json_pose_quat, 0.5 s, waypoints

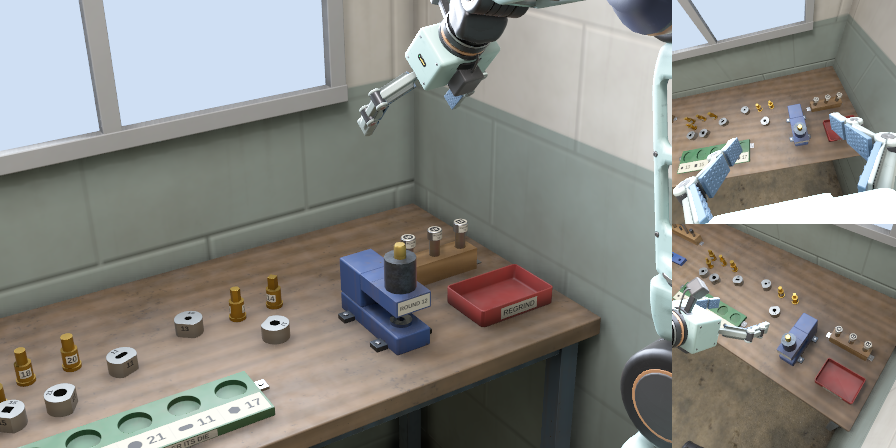R 594 -147 440, 67 -10 -74, -10 -99 5, 138. Base. Camera -333 678 862, 73 -54 -43, -61 -79 -4
{"arm": {"position": [0.594, -0.147, 0.440], "rotation": [0.040, 0.931, -0.039, 0.360], "gripper": 0.138}, "base": [0.000, 0.000, 0.000]}

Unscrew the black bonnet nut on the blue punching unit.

{"arm": {"position": [0.577, -0.179, 0.411], "rotation": [0.091, 0.953, -0.018, 0.289]}}
